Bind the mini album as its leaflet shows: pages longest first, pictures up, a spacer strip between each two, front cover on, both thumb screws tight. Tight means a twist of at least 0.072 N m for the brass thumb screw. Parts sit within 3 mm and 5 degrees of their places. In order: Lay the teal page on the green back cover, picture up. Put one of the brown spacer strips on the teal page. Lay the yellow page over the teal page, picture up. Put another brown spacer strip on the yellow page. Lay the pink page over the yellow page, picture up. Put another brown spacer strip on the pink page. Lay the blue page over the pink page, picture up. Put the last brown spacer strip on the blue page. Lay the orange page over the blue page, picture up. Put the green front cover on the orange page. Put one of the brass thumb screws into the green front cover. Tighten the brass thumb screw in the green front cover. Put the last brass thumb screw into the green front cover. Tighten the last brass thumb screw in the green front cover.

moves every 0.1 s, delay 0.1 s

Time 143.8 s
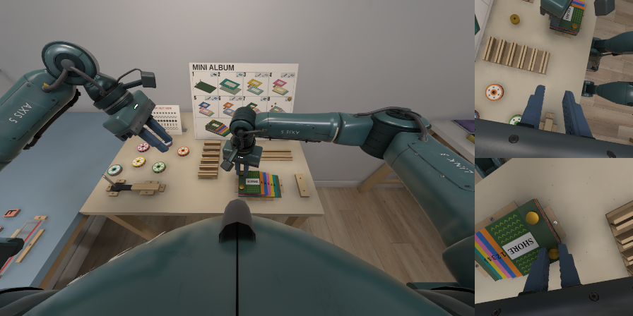C550 R507612328500600500412500548015e578550308 L456572323543590500500500400026e383554276 E500550

R500501500500557500500
R500501500500556501500
R500501500500556501500
R500501500500556500500
R500501500500557500500
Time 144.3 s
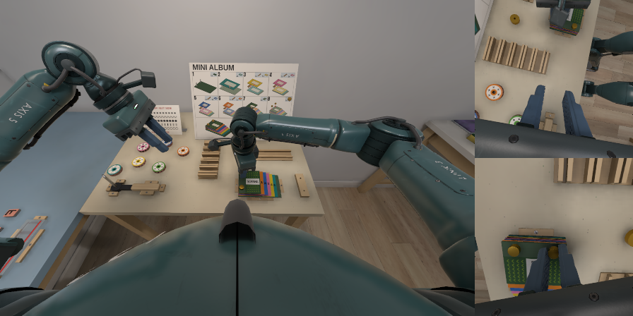C550 R507612328500600500496500600015e578555307 L456572323543590500500500400026e383554276 E500550

R500501500500557500500
R500501500500557500500
R500501500500556500500
R500501501500556500500
R500501501499556500500
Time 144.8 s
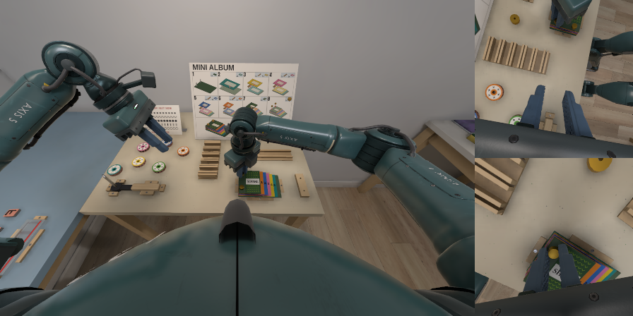C550 R507612328500600500584500555015e578559305 L456572323543590500500500400026e383554276 E500550

R500501501500557500500
R500501500500557500500
R500501501500557500500
R500501501500556500500
R500501501500556500500
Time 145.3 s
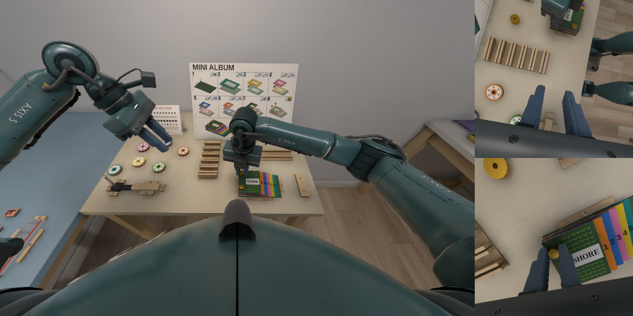C550 R507612328500600500590500456015e576565303 L456572323543590500500500400026e383554276 E500550

R500501501500557500500
R500501501500557500500
R500501501500556500500
R500501501500553500500
R500501501500534500500
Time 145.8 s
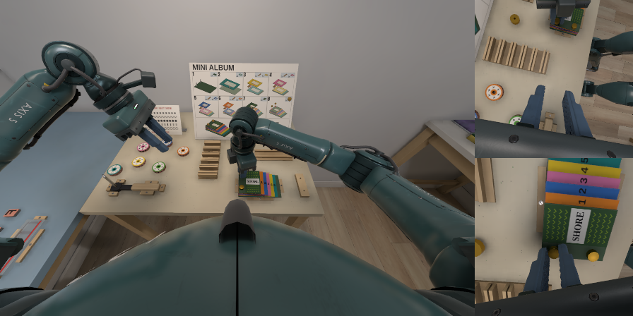C550 R507612328500600500511500401015e574572300 L456572323543590500500500400026e383554276 E500550

hold
R500501501500502500500
hold
hold
R500500500500500500500
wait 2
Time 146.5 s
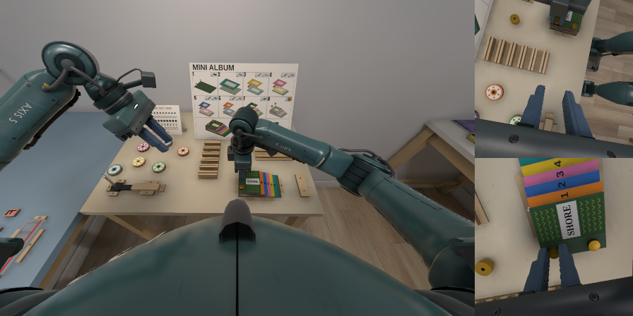C550 R507612328500600500498500400015e574572300 L456572323543590500500500400026e383554276 E500550

hold
R500500501500476500510
R500500501500453500500
R500500501501444500500
R500500500500444500500
R500500500500443500500
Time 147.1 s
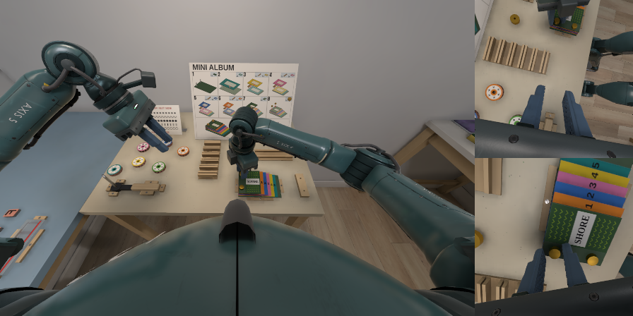C550 R507612328500600500558500419025e576567302 L456572323543590500500500400026e383554276 E500550

R500500500500443500500
R500500499500444500500
R500499500500444500500
R500500500500444500500
R500500500500444500500
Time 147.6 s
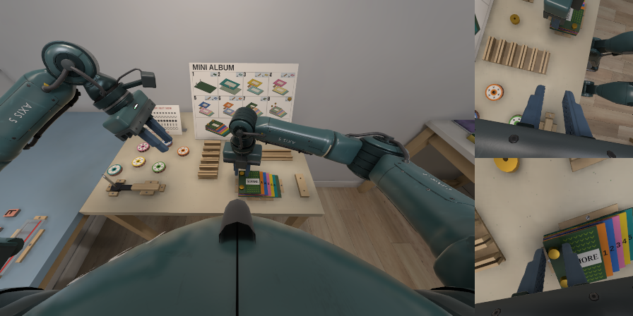C550 R506612328500600500600500508025e577561305 L456572323543590500500500400026e383554276 E500550

R500500500500443501500
R500500500500443501500
R500500500500444500500
R500500499500444500500
R500500500500443500500
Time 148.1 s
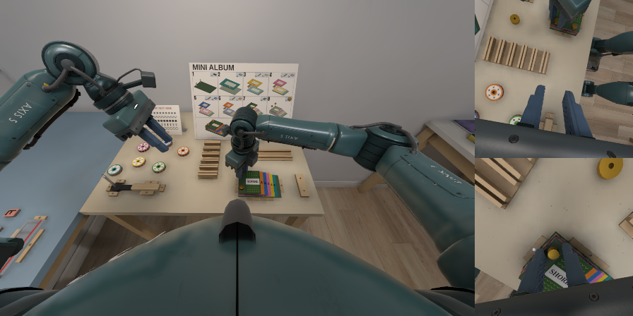C550 R507612328500600500544500590025e578555307 L456572323543590500500500400026e383554276 E500550

R500500500500443500500
R500500500500443500500
R499500500500444500500
R500500500500444500500
R500500500500443501500
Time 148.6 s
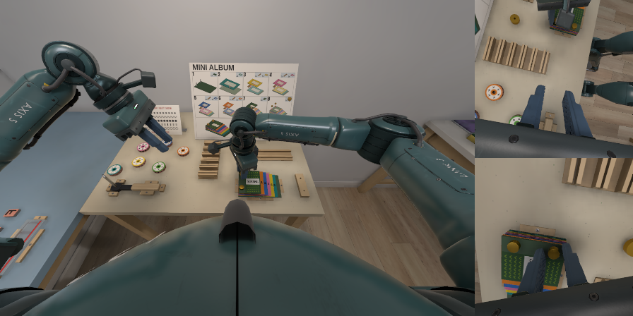C550 R506612328500600500446500584025e578551308 L456572323543590500500500400026e383554276 E500550

R500500500500443500500
R500500500500444500500
R500500500500444500500
R501500500500444500500
R500500500500443500500
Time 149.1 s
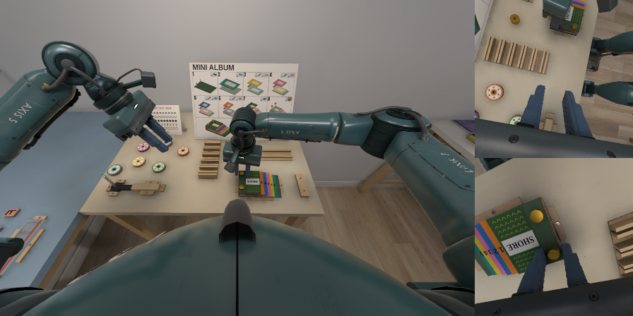C550 R507612328500600500400500496025e578547309 L456572323543590500500500400026e383554276 E500550

R500500500500444500500
R500500500500444500500
R500500500500447500500
R500500500500466500500
R500500500500487500500
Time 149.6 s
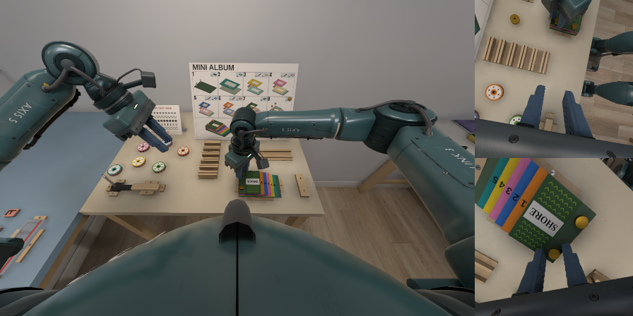C550 R507612328500600500447500415025e578545309 L456572323543590500500500400026e383554276 E500550

R500500500
hold
R500500500500504500483
R500500500500523500500
R500500500500544500500
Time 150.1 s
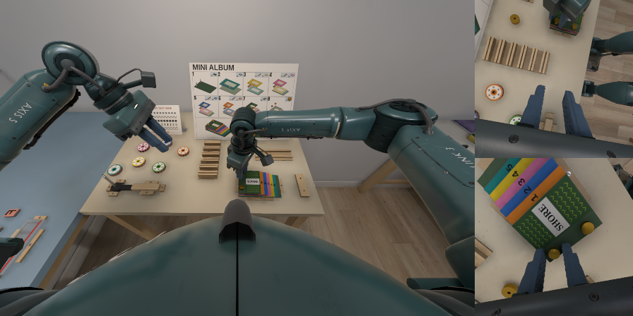C550 R507612328500600500446500416018e578545309 L456572323543590500500500400026e383554276 E500550

R500500500500555500500
R500500500500556500500
R500500500500556500500
R500500500500557500500
R500500500500557500500
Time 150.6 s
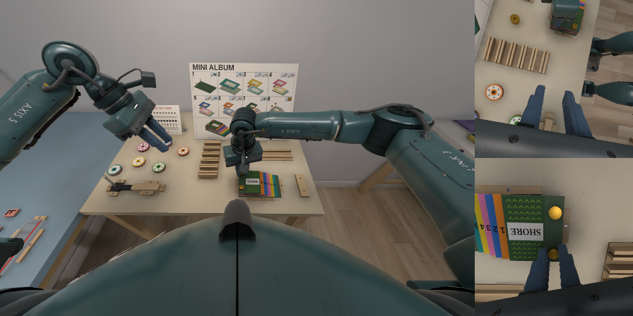C550 R507612328500600500400500498014e578548308 L456572323543590500500500400026e383554276 E500550

R500500500500556500500
R500500500500556500500
R500500500500557500500
R500500500500557500500
R500500500500556500500
